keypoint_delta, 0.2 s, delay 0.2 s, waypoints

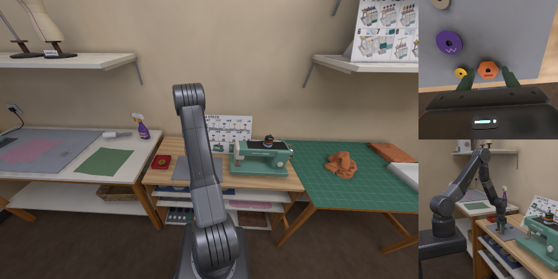R -38 746 589, 0 100 0, 100 0 -6, 63. Base. Camera 776, 0 62 79, 100 0 0

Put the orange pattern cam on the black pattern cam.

R500507500 B500500500
